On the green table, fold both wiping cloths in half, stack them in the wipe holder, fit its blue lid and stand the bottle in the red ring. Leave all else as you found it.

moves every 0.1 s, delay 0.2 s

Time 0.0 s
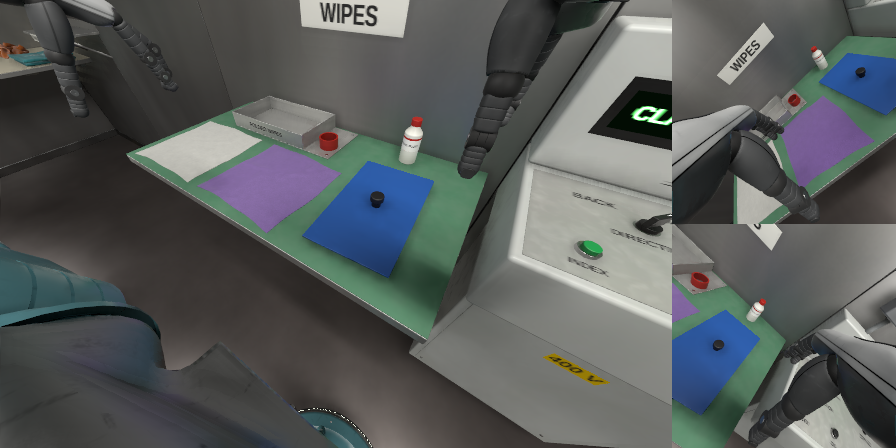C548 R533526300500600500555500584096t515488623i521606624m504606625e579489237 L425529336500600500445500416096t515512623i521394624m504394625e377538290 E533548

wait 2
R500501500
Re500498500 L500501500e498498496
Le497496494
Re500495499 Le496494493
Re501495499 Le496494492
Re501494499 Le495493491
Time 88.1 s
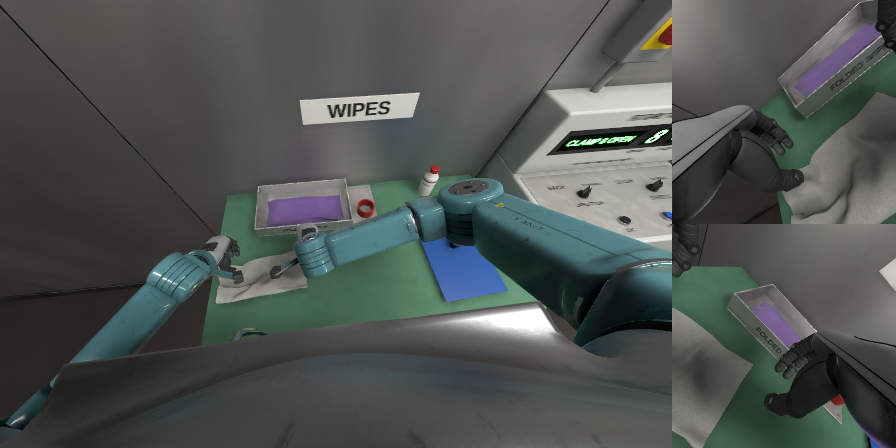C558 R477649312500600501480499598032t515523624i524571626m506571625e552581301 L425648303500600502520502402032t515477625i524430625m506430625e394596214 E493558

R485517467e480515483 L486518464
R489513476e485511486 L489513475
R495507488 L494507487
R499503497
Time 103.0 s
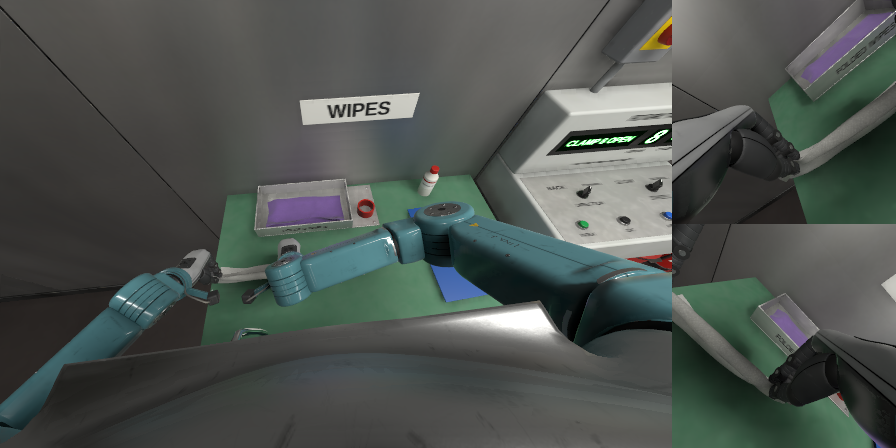C558 R469644304499600501481499598000t514536625i524548625m506550626e545586296 L419645297499600501520501402000t515464626i524452625m506450625e388590209 E493558

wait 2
R504488507501501500500 L504488508500501500500
R509476515501502500500 L509475516501502500500
R513466521501503500500 L513465523501503500500
R516461525502503500500e514480517 L515461526501504500500
R516461529502503500500e516478518 L517461530502504500500
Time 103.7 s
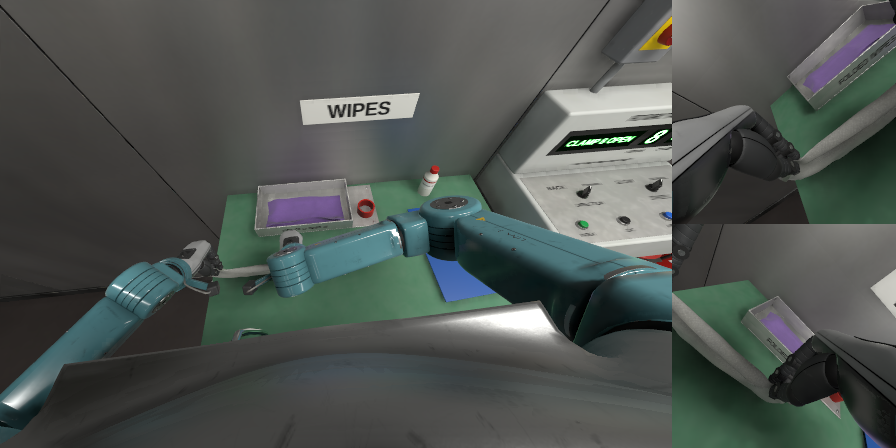C558 R473635310499600502484498599000t514536625i524548625m506550626e549582300 L422636303499600502517503402000t515464626i524452625m506450625e388592215 E493558

R517465533502503500500e517479515 L518465535503503500500
R518472539503503500500e520481512 L518472540503502500500
R519480544504502500500e521482510 L518479544503502500500
R519488546505501500500e522485508 L519487547504502500500
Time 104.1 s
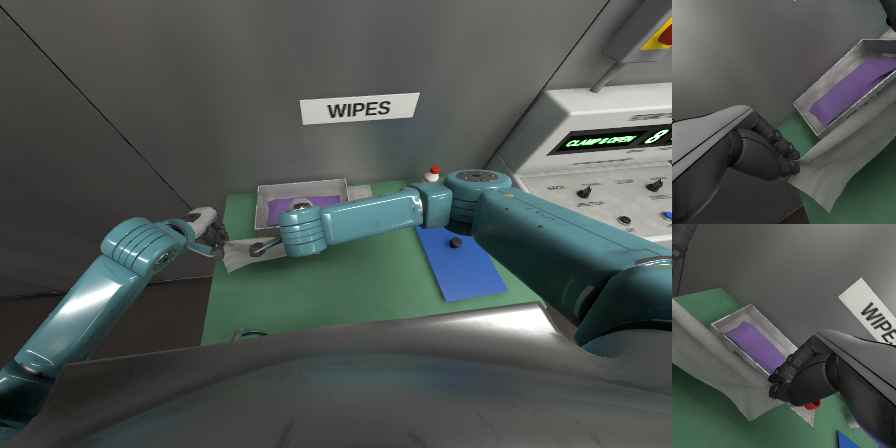C558 R480620324499600506488494599000t514536625i524548625m506550626e557573307 L429621318499600506513506401000t515464626i524452625m506450625e392596234 E493558

R519494548505500500500e521488505 L519494548505501501500
R519498549505500501500e519490503 L519498549505500501500
R518499550505500501500e516491502 L518499549506500500500
R517501550505500501500e511493502 L516501550506500500500
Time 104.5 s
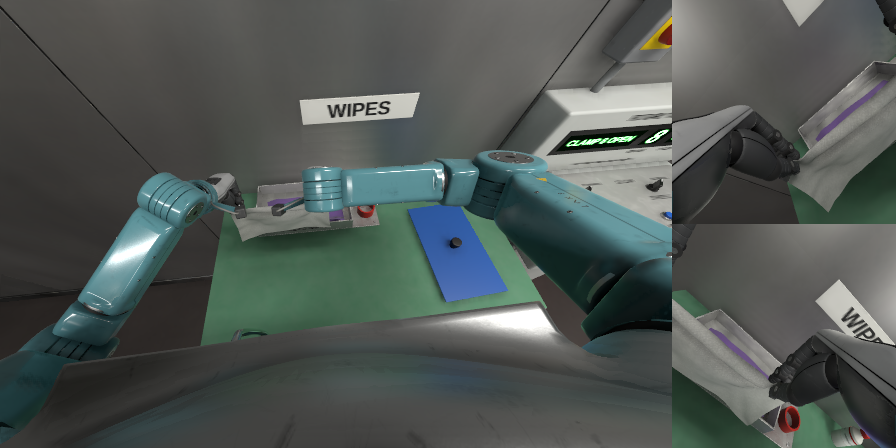C558 R488617345499599513489487599000t514536625i524548625m506551626e565568309 L437617339498599512511512401000t515464626i524452625m506450625e402597252 E493558

R514501550506500501500e506494502 L514502550506500501500
R511502551506500501500 L510503551506500501500
R507504551506500501500 L506505551507500500500
R501508549507500501500 L500509549508500500500
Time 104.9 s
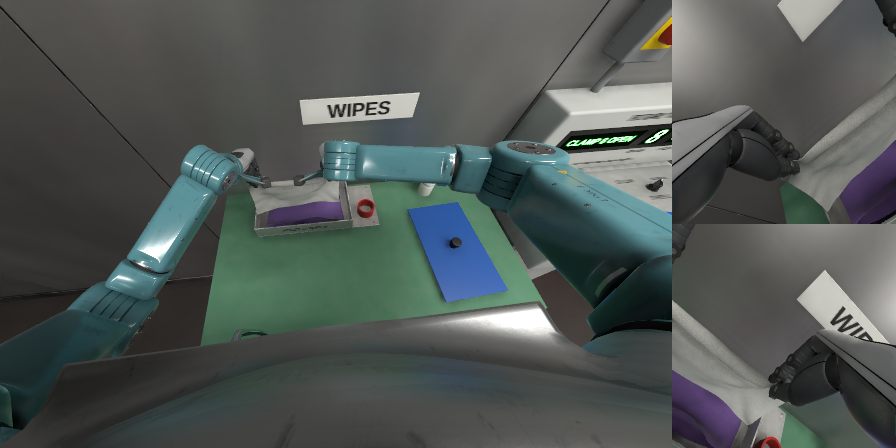C558 R494617364498598519489481597000t514536625i524548625m506551626e568565310 L443617358498598518511518402000t515464626i524452625m506450625e410596263 E493558

R497514543507500501500 L497514543507500500500
R496524527505500501500e478508497 L496524527505500501500
R498532509e484512495 L498533510
R499534493500500500500e492515493 L500536494501499500500
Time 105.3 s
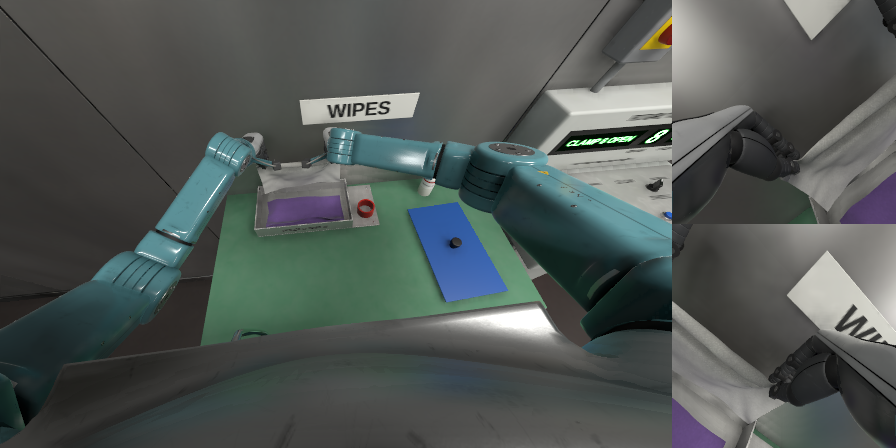C558 R494622384497596527489473596000t514536625i524548625m506551626e561566310 L444621378497596527511527404000t515464626i524452625m506450625e419591274 E493558

R500534484497500499500 L500535484498499499500
R502530479494500499500 L501531478494500499500
R502527475492500500500 L502527475492500499500
R503525474491500499500 L503525474491500499500
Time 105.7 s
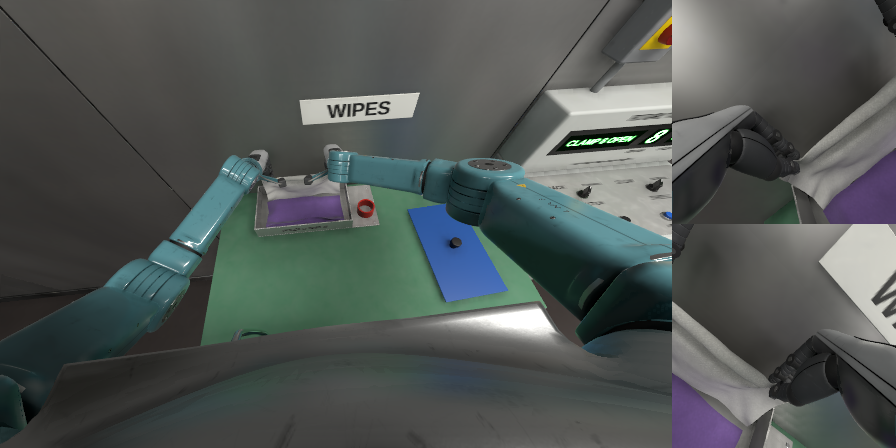C558 R495637380498597524489476597000t514536625i524548625m506551626e557573307 L444637374497597524511524403000t515464626i524452625m506450625e422595271 E493558

R503524474491500499500 L503525474491500499500e495506490
R503523477492500499500 L502523477492500499500
R502522480493500499500 L502522480493500499500
R502522481493500499500 L502521481493500499500
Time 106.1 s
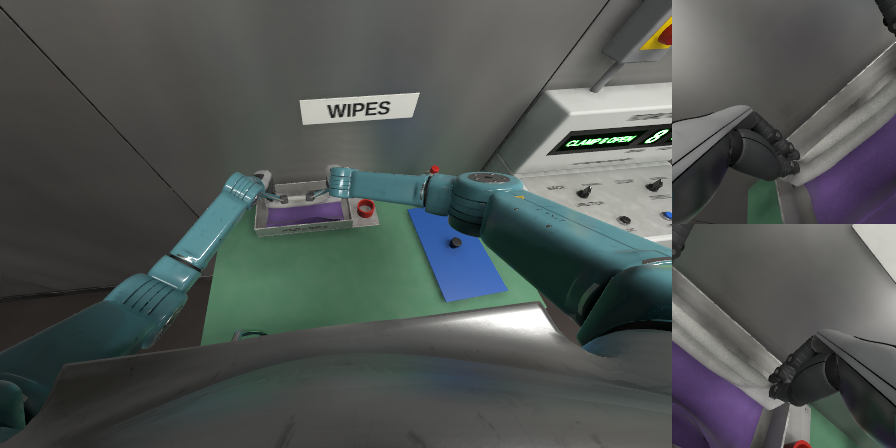C558 R496648368499599511489489599000t514536625i524548625m506551626e559577304 L445648363499599511511511401000t515464626i524452625m506450625e420598266 E493558

R502521482494500500500e500506496 L502521482493500499500
R502520483495500500500e499505497 L501520484494500499500
R502518486495500499500 L501518486496500500500
R500511492 L501511491498500500500
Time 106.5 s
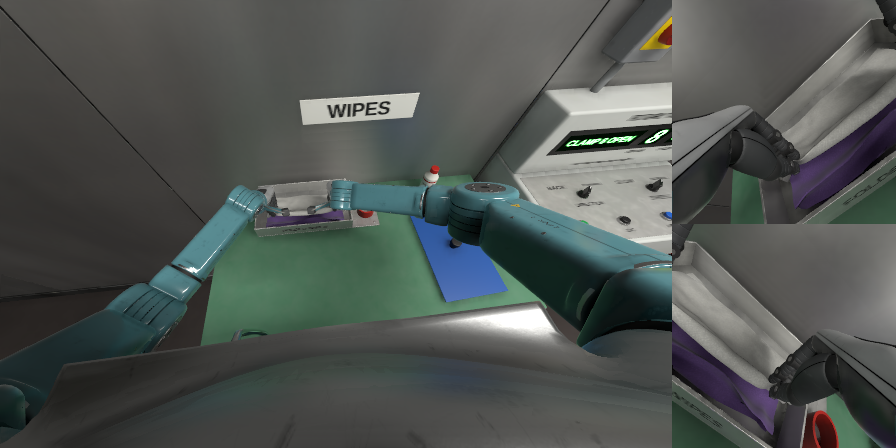C558 R497657360500600503489497599000t514536625i524548625m506551626e559580302 L446657355500600502511502401000t515464626i524452625m506450625e420600263 E493558

hold
L500500501
hold
hold
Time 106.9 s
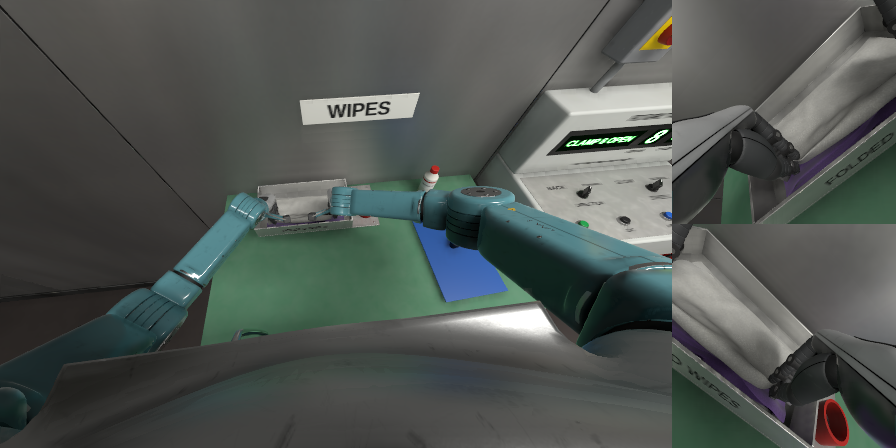C558 R497660358500600500489500599000t514536625i524548625m506551626e558581302 L446660352500600500511500401000t515464626i524452625m506450625e420601261 E493558

R501500498i498495498 L500499498i498506498
R501500496t502508497i500504501m500503499 L500499496t501490497i499499500m500498499
R501500495t501490500i502520503m500518501 L500500495499500500500t500505499i500485502m500486500
R500500495t501477499i501528501m500523500 L501500495t500517499i500476501m500477501
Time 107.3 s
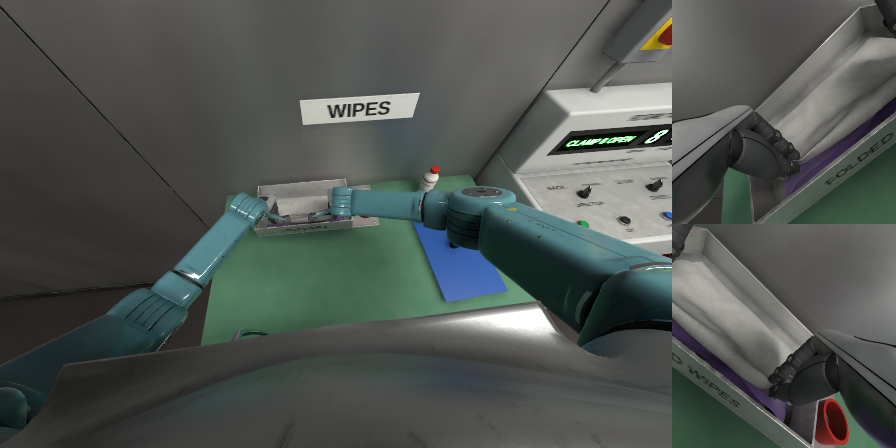C558 R497660357500600500489500599000t514536625i524548625m506551625e559581302 L446660352500600500511500401000t515464626i524452625m506450625e420601261 E493558

R501498497t501475500i500530500m500525500 L501498496t500520499i500477500m500482500
R500493498t500484499i499518497 L500493498t500514500i499486500m500487500
R499484498t499486500i499509498 L500483500i500493499
R501473497t499487500 L500472499t500507500i500497499m500497500
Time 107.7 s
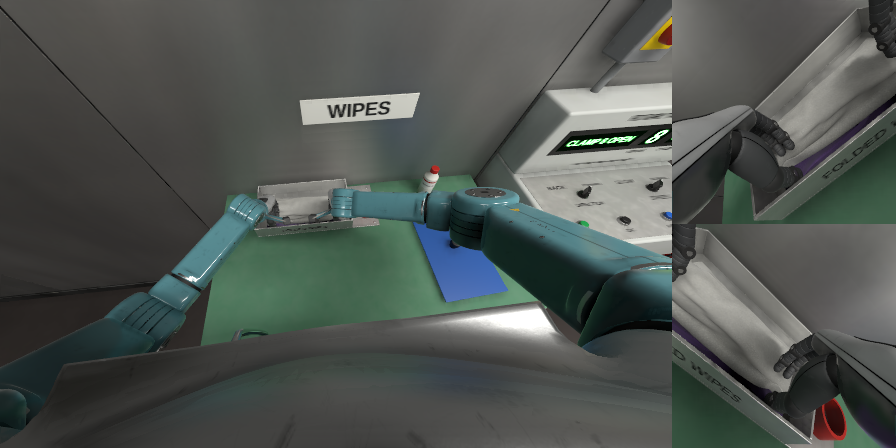C558 R498659357500600500489500599038t516523624i524575627m506575625e560581301 L446659350500600500511499401030t515475624i524430626m507430626e420601259 E493558

R512465497500502501500t500489500 L497463496500502500500t500503500
R524464496500506501500e532484506 L495462491500504500500t500501500
R537472493500510500500t501500500 L493469483500506500500t500499500
R545482489500512499500t500504500 L491478477500507500500
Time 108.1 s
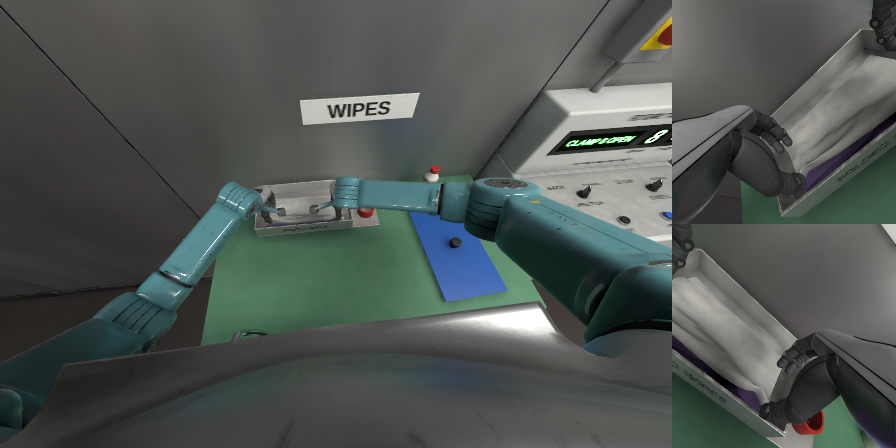C558 R501647356499600500491500600055t515510624i524580625m507580625e566578304 L446646349500600500510500400041t515482624i524426625m507425625e416600260 E493558

R549488486500513500500 L490483474500507500500
R551490486500513500500e540492488 L490485473499507500500
R551492487499513500500 L490485474500507500500
R551493487499513499500 L489484474500507500500
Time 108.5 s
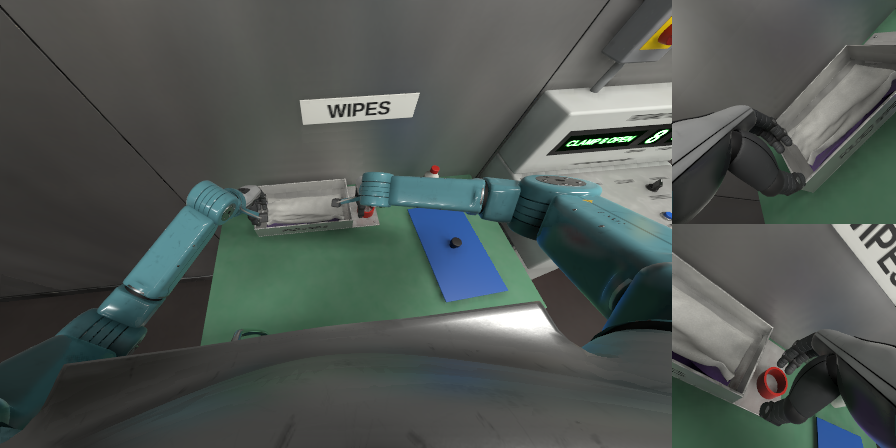C558 R523639350499600501511499599053t515513624i524580625m507580625e587573300 L441636338500600500498500400040t515481624i524425625m507425625e404599251 E493558

R551495485499513499500 L489485473500506500500e474490480
R550497485500513500500 L490485473501505500500
R550500486500513500500 L490485472502504499500
R550503485500513499500e528489479 L490486472502504499500
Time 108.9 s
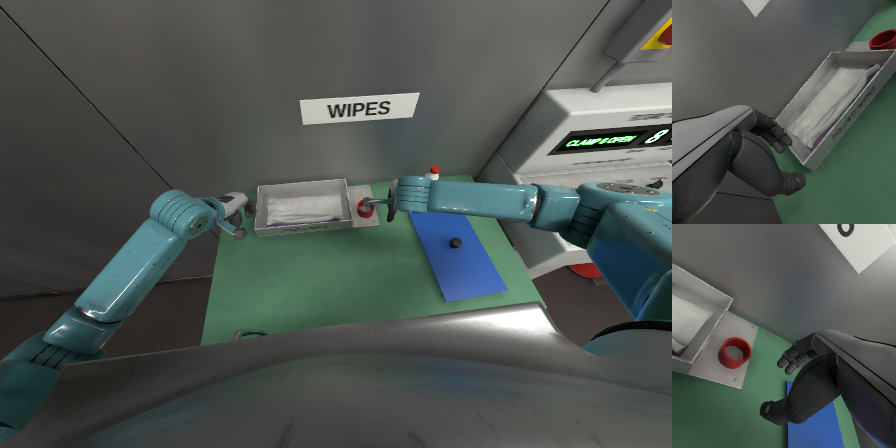C558 R542636345500600500528500596052t515513624i524580625m507580625e599570294 L437630328500600501490501401040t515481624i524425625m507425625e396596245 E493558

R550507485500513499500e526488479 L490489473502504500500
R550510485499513500500 L490492473502504500500
R549513486499513500500 L490495473502503499500
R548514486500513500500 L490497473502503499500
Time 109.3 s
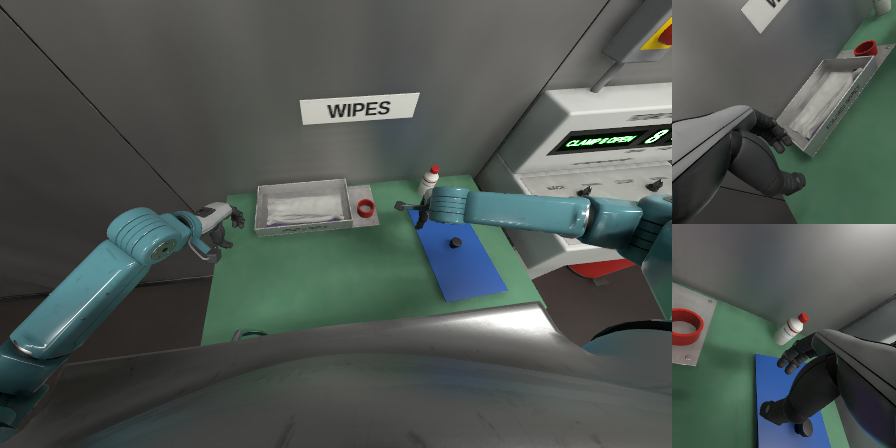C558 R566639338500600500548500588052t515513624i524580625m507580625e615565282 L433624314501600505483505402040t515481624i524425625m507425625e384589230 E493558

R546515486500512500500 L490499474501504500500
R543516487500511500500 L491499476501503500500
R535514489500509500500 L493500481501502500500
R526510492500507499500 L495501486501502500500
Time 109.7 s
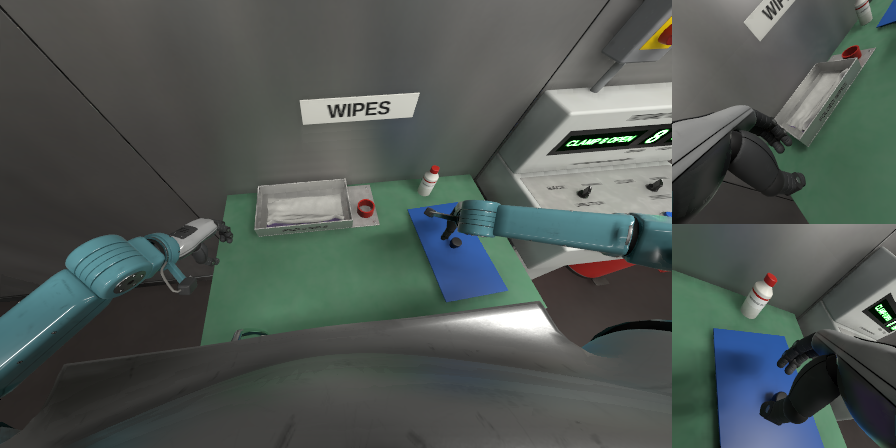C558 R586645332499600500563500578052t515513624i524580625m507580625e622562273 L428623303502600508479508403040t515481624i524425625m507425625e377580219 E493558

R514505496 L497501492
R505502499
hold
hold
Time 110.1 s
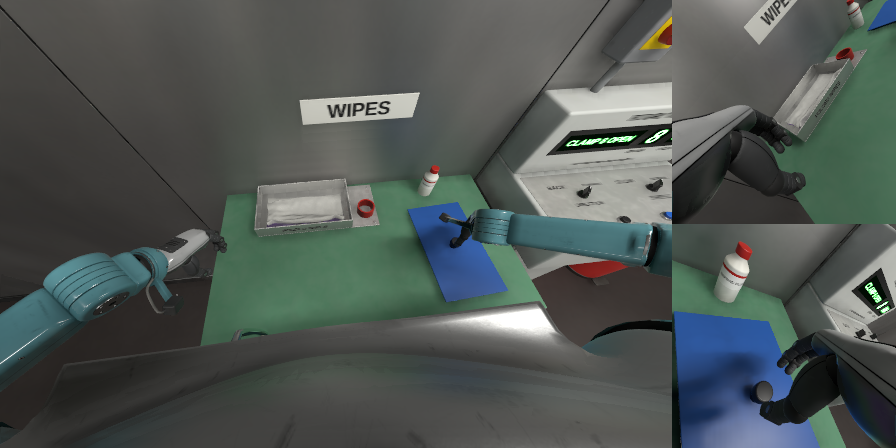C558 R593648329500600500568500574052t515513624i524580625m507580625e623561271 L427623299502600509477509403040t515481624i524425625m507425625e374575215 E493558

R499509500500501500500t500503500i500497500m500497500
R498517499t500505500i500495500m500495500
R498518499t500505500i500495500m500495500e494507506
R499514500t500504500i500495500m500495500
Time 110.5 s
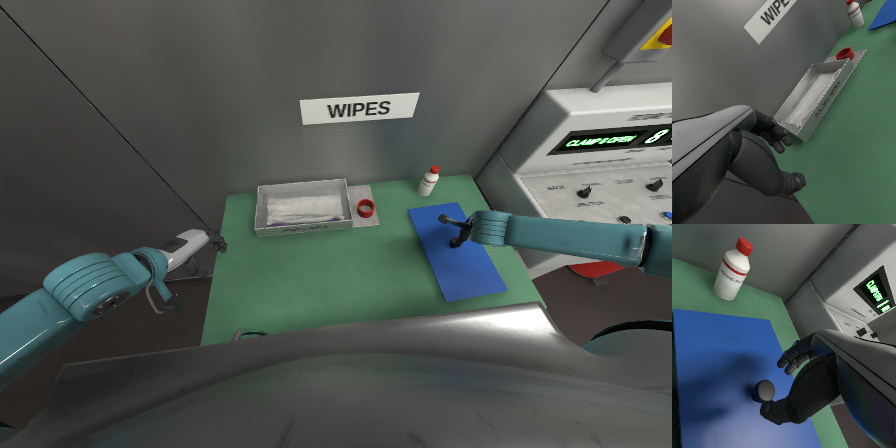C558 R593651329500600500568500573050t515514624i524579625m506579625e623561271 L427623299502600509477509403040t515481624i524425625m507425625e374575215 E493558

R500512501t500504500i500495500m500495500
R500511499t500504500i500495500m500495500
R500507500t500504500i500495500m500495500
Rt500504500i500495500m500495500
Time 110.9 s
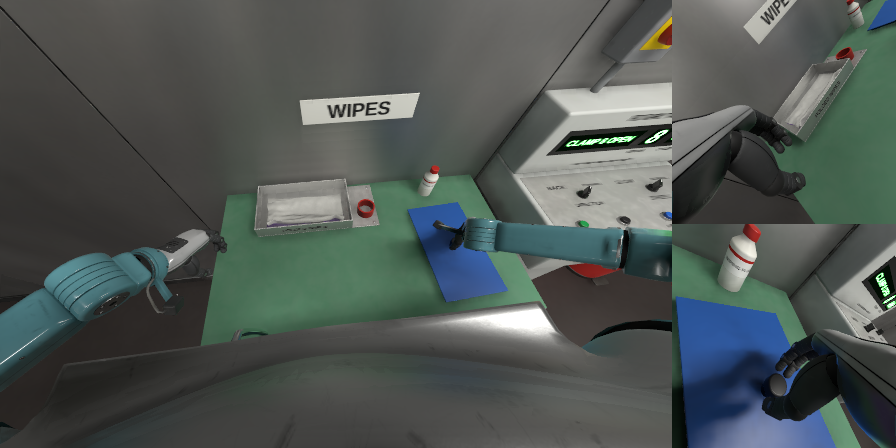C558 R593658329500600500568500573037t515520624i524571625m506572625e620565273 L427623299502600509477509403040t515481624i524425625m507425625e375575215 E493558

Rt500504500i500495500m500495500
Rt500504500i500495500m500495500
Rt500504500i500495500m500498500
Rt500503499i500498499m500498499
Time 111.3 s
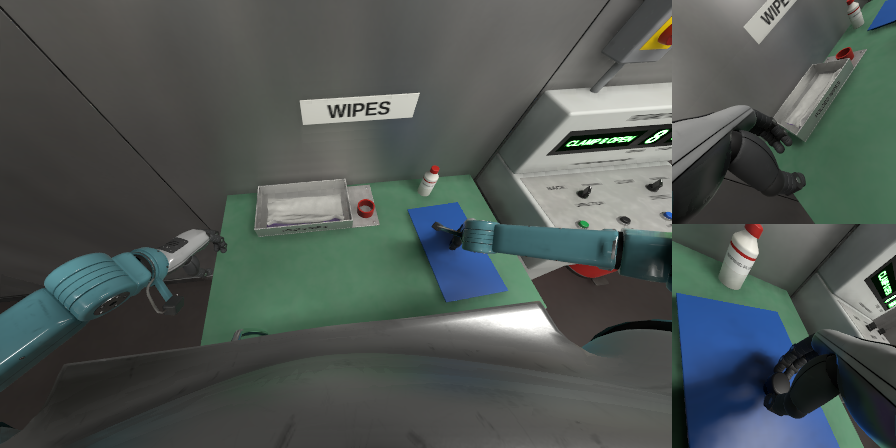C558 R593658329500600500568500573028t515524624i524566626m506566626e620566273 L427623299502600509477509403040t515481624i524425625m507425625e375575215 E493558

Rt500510498i499495499m500495498
Rt501517495i499492497m500492496
Rt501519495i498490497m499491496
Rt501519495i498489497m499490497
R500498500
R500491500m500490497
R500481500i499490497
R500469500
R498461501500499500500
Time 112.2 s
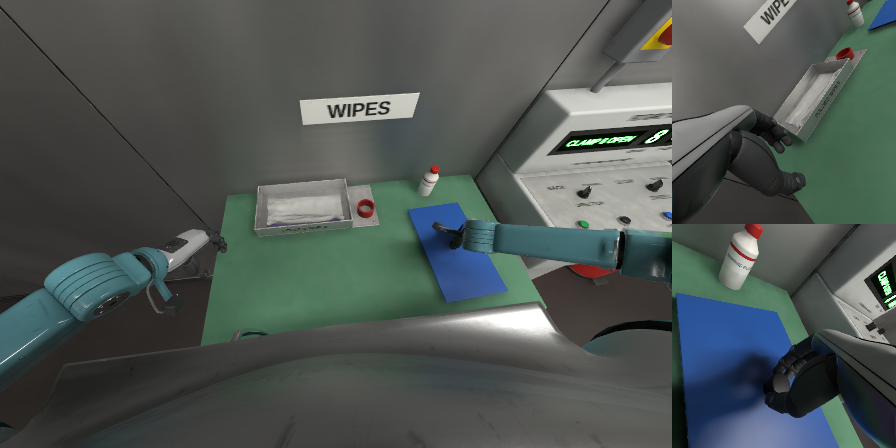C558 R592657329500600500568500573024t515526624i523564626m506565625e620565273 L427623299502600509477509403040t515481624i524425625m507425625e374575215 E493558

R488462500499494500500
R476468500499488500500
R468481499500484500500
R463493499500482501500
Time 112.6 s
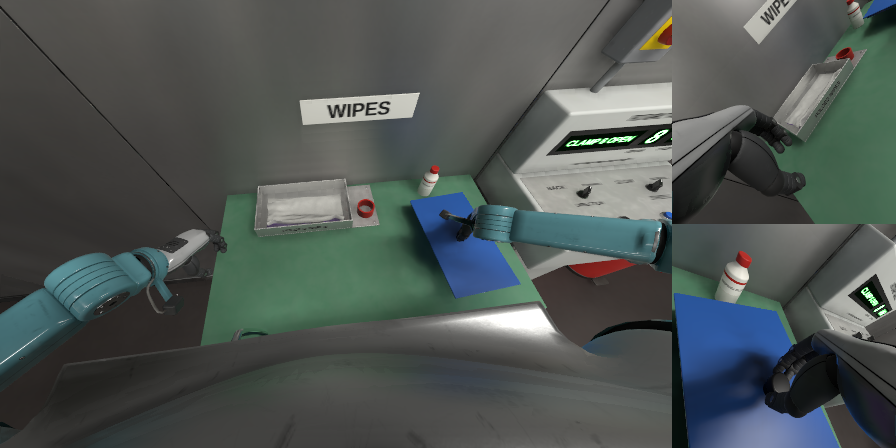C558 R590643329500600500565500576024t515526624i524564625m506565625e624558271 L427623299502600509477509403040t515481624i524425625m507425625e374575215 E493558

R461499498500481501500
R462499498500481500500e492506511
R462499498500481500500
R461498499500481501500
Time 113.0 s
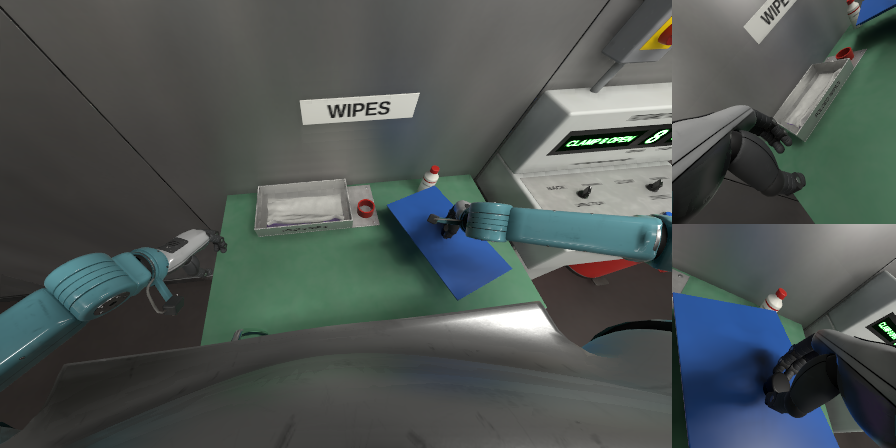C558 R573638329500600500541500591024t515526624i524564625m506565625e622560274 L427623299502600509477509403040t515481624i524425625m507425625e374575215 E493558

R461499499500482501500
R460498501500482500500
R459498502500481500500
R458498504500481500500t502520494e484507519
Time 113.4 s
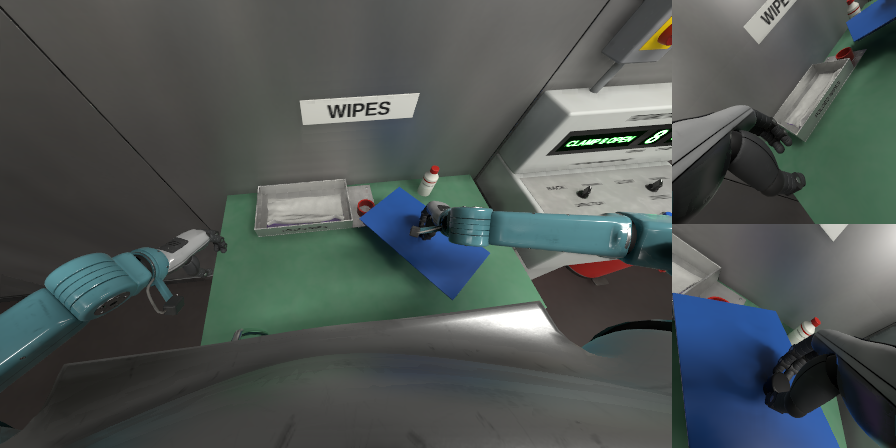C558 R557638328500600500514500599024t515526624i524564625m506565625e617564279 L427623299502600509477509403040t515481624i524425625m507425625e375575215 E493558

R457499505500481501500e481506521
R456498507500481501500e479505521
R455498508500481500500
R453498510500482500500
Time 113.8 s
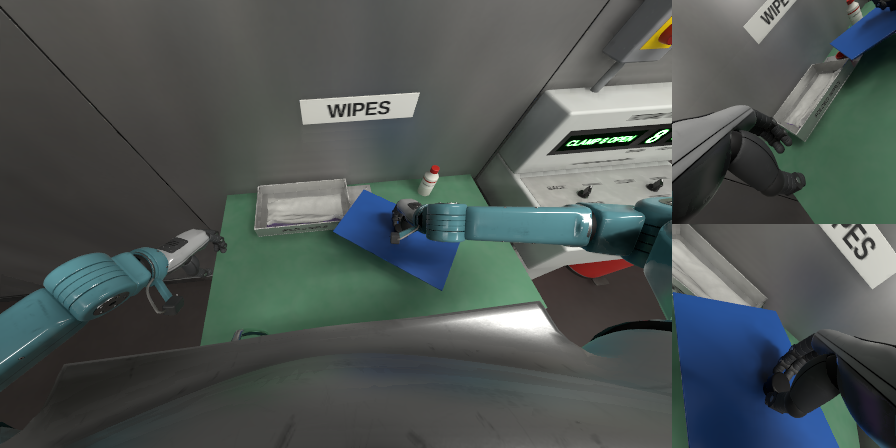C558 R538637330500600500485500599024t515526624i524564625m506565625e609567288 L427623299502600509477509403040t515481624i524425625m507425625e374575215 E493558

R451498513500482501500
R450498516500481501500e466500525
R450498518500482500500e463497525
R449498519501483500500e460497523
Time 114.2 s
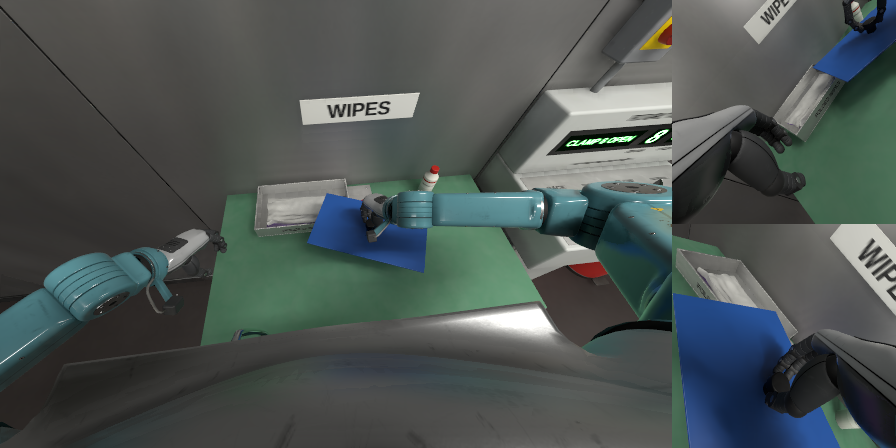C558 R518637335500600499459501591024t515526624i524564625m506565625e595569298 L427623299502600509477509403040t515481624i524425625m507425625e374575215 E493558

R450499521500485501500e458496521
R452500524500487501500e456495518
R454499528500490501500
R457500531501493501500
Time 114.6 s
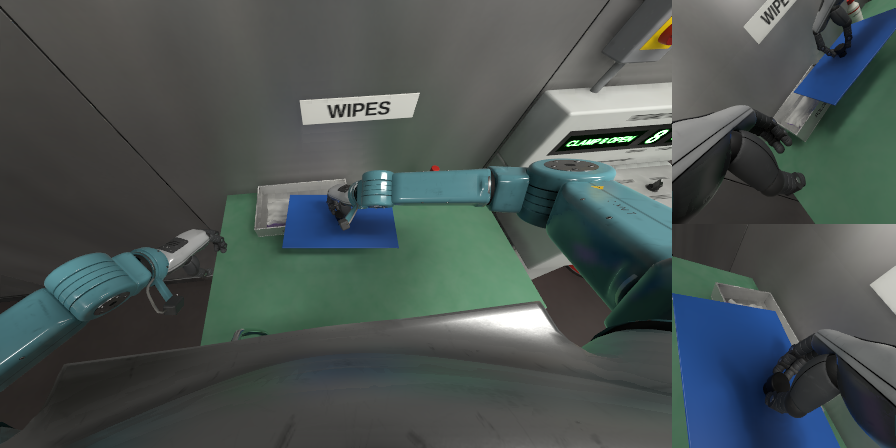C558 R499637342500600499440501580024t515526624i524564625m506565625e582568305 L427623299502600509477509403040t515481624i524425625m507425625e375575215 E493558

R462502532501496500500
R468502530
R475504526
R482506521
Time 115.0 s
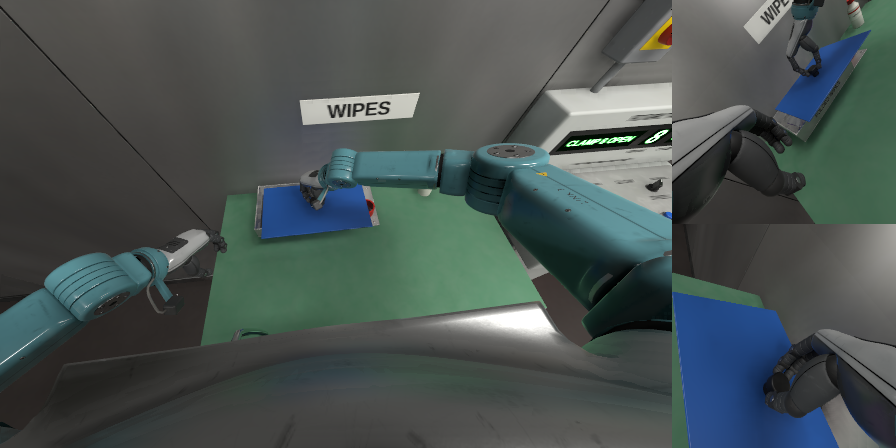C558 R480638355500600499431500572024t515526624i524564625m506565625e560566310 L427623299502600509477509403040t515481624i524425625m507425625e375575215 E493558

R489510514t503519495
R493511509
R497508505
hold
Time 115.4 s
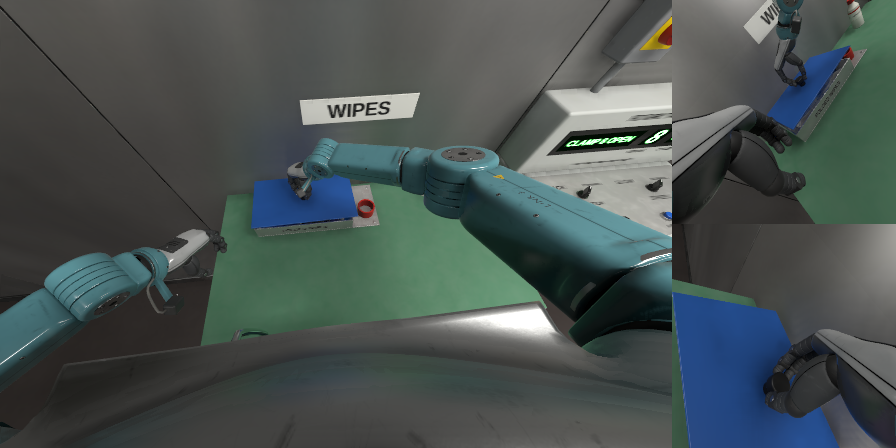C558 R471641364500600499431500572024t515526624i524564625m506565625e542568307 L427623299502600509477509403040t515481624i524425625m507425625e375575215 E493558

hold
hold
R500501501
R499503501502500499500
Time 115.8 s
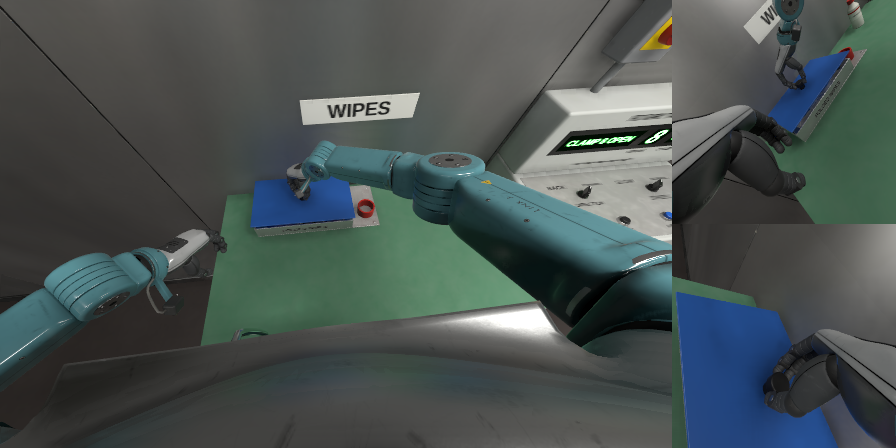C558 R470642365500600500431500572024t516526624i524564625m506565625e541568307 L427623299502600509477509403040t515481624i524425625m507425625e374575215 E493558

R499504501
R499505501
R500505501501500500500
R500504500
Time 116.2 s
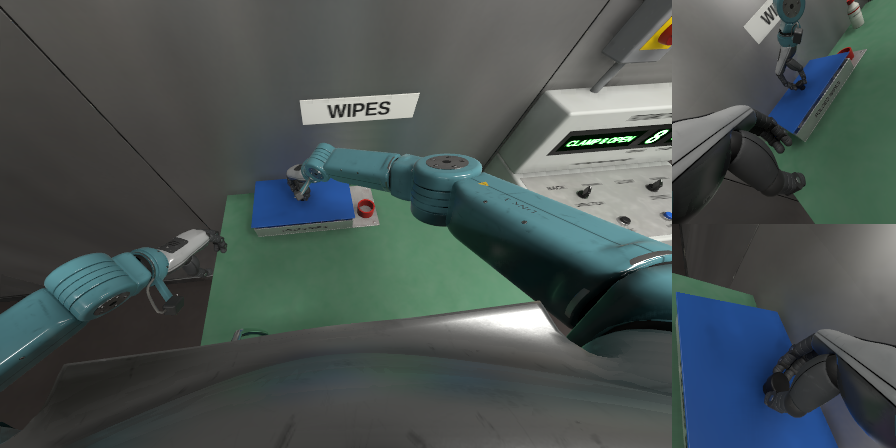C558 R470644366501600501431499572024t516526624i524564625m506565625e539569306 L427623299502600509477509403040t515481624i524425625m507425625e375575215 E493558

R500503500
R500503500
R500504500
R500504500
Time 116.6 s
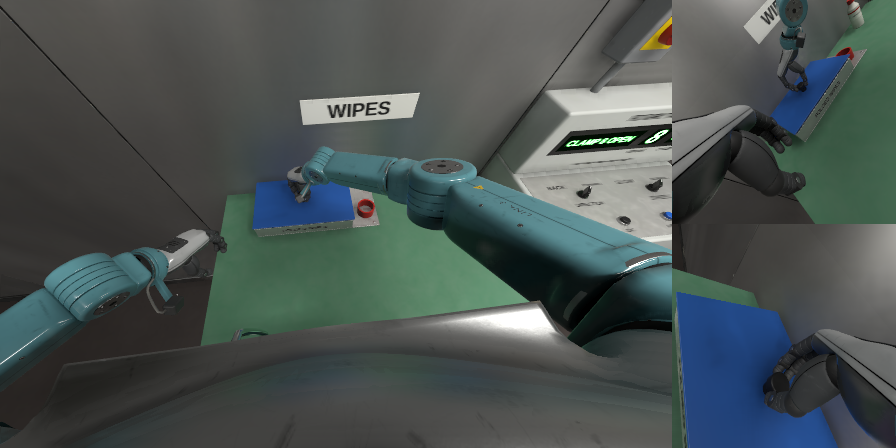C558 R470646366501600502431499572024t516526624i524564625m506565625e538570305 L427623299502600509477509403040t515481624i524425625m507425625e375575215 E493558

R500503500
R500502500
R500503500
R500504500
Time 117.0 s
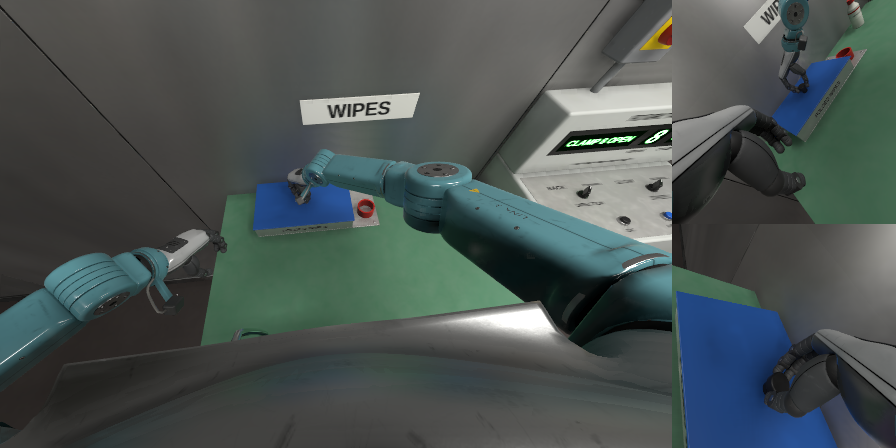C558 R470648366500600502431499572024t516526624i524564625m506565625e537571304 L427623299502600509477509403040t515481624i524425625m507425625e375575215 E493558

R500499500
hold
hold
hold
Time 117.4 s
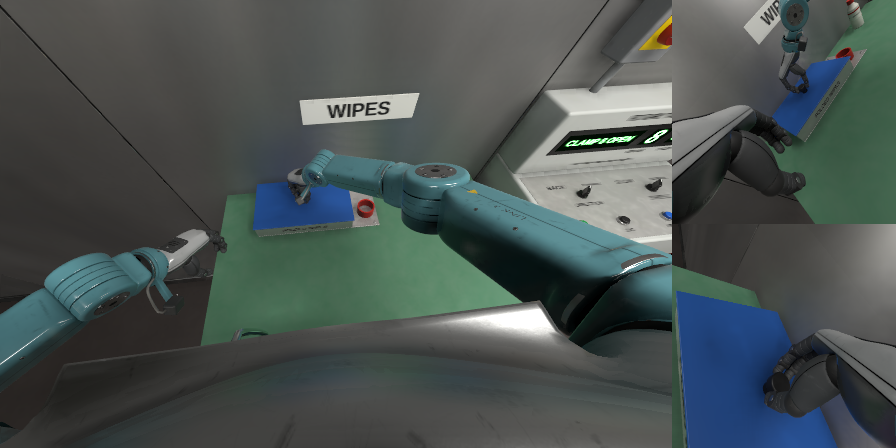C558 R470648366501600502431499572024t516526624i524564625m506564625e537571304 L427623300502600509477509403040t515481624i524425625m507425625e374575215 E493558

hold
hold
R500499500t501517496i498492498m500492497
Rt500507499i499497499m500497499
R500498500t500499500i500501500m500501500
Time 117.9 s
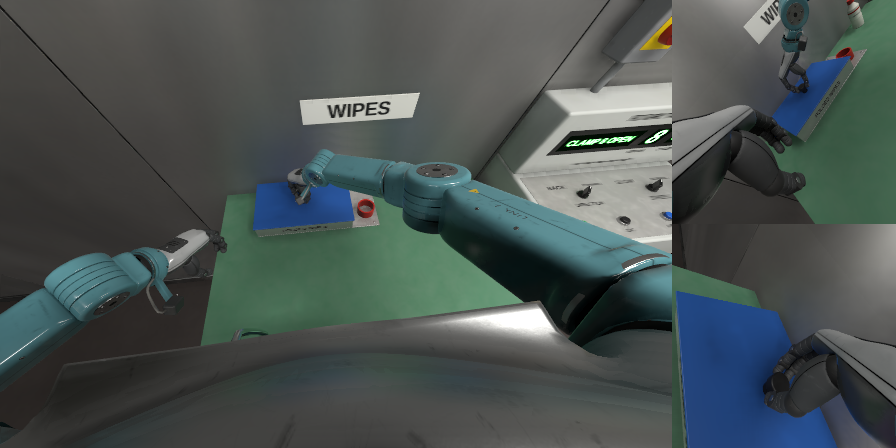C558 R470648366501600502431499572024t516526624i524564625m506564625e537571304 L427623299502600509477509403040t515481624i524425625m507425625e375575215 E493558

R500497500t500499500
R500492500t500498500i500501500m500502500
R501486500t500498500i500502500m500502500
R506476501499501500500t500496500i500505500m500505500
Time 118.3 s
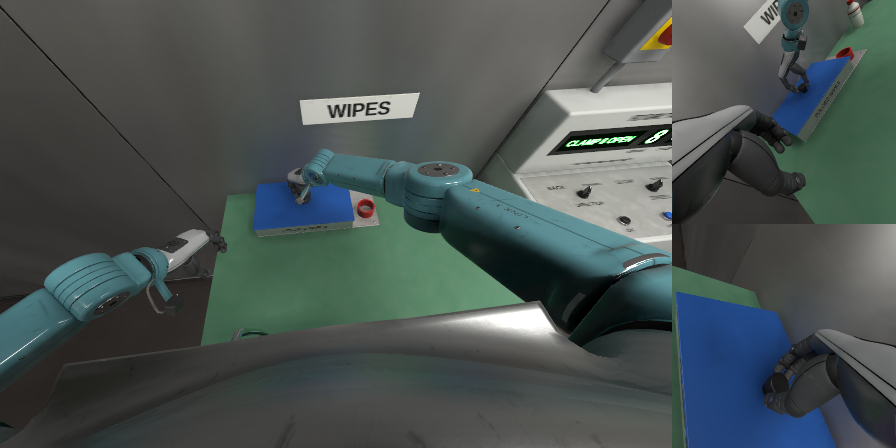C558 R470647366501600502431499572027t516524625i524565626m506566626e537571305 L427623299502600509477509403040t515481624i524425625m507425625e375575215 E493558

R515468503499503500500t500491500i500511500m500510500
R531473506500507500500t500487500i500515500m500515500
R545483509500511500500t499484500i500518500m500517500
R552488510499512500500t499487500i500515500m500515500e545491505
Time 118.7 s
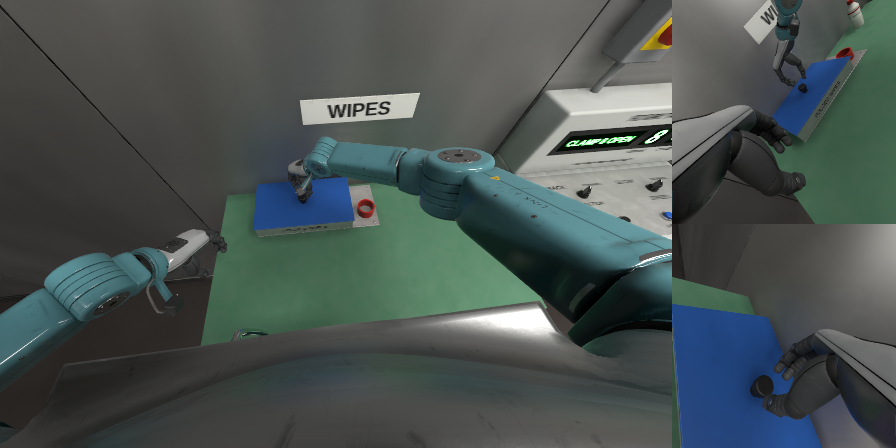C558 R475636367501600502433499574041t516518625i524573626m506573626e551565310 L427623299502600509477509403040t515481624i524425625m507425625e375575215 E493558

R553490510499512500500e543490502
R553492510499512500500e540493498
R553493510499512500500e538494495
R553495510499512500500e535494494
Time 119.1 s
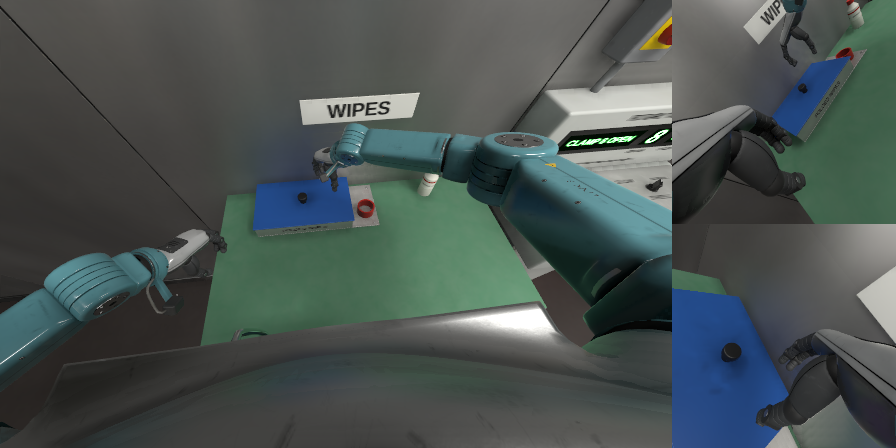C558 R494631371501600502446499584071t515504625i524590626m507590626e565562311 L427623299502600509477509403040t515481624i524425625m507425625e374575215 E493558

R553496511500513500500
R554497511500513500500
R554498510499512500500
R554499510499512500500
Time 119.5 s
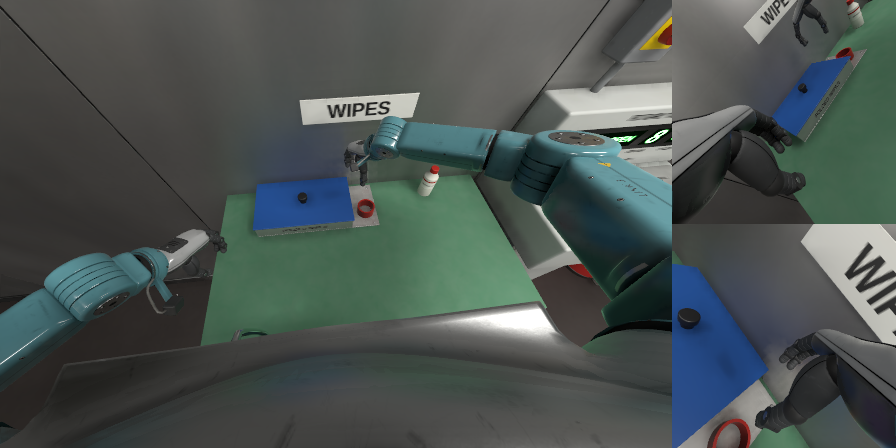C558 R520628376501600501465499594074t515502625i524591626m507591626e584560307 L427623299502600509477509403040t515481624i524425625m507425625e374575215 E493558

R553500511500513500500e522494491
R553500511500513500500
R554501511500512500500
R554502510500512500500
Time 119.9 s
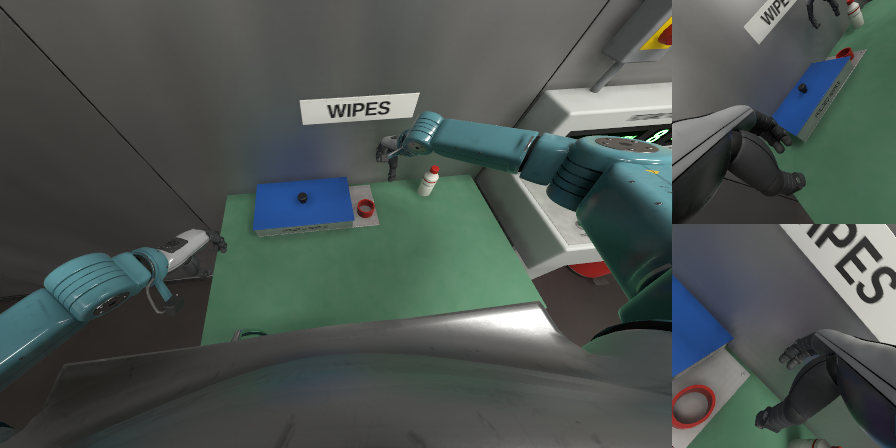C558 R540628380500600500480500598074t515502625i524591626m507591626e592559304 L427623299502600509477509403040t515481624i524425625m507425625e374575215 E493558

R553502510500512500500
R552503510499512500500
R548504509499512500500e506497497
R540503508500510499500
